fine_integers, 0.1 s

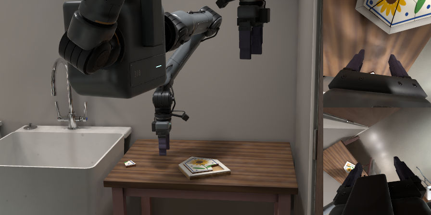R 392 9 1329, 0 0 -100, 0 -100 0, 94. L -94 457 873, 0 0 -100, 28 -96 0, 71. Base. Camera 771 -1309 1496, -43 87 -22, 90 43 -4
39191,948,132946,-31407,0,9,9400,-9388,45733,87275,31062,4485,-11,7061,0,0,0

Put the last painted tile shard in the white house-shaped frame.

39182,948,132941,-31417,-1,0,9400,-15298,44418,86834,29679,10197,-2,7060,-9,3,1
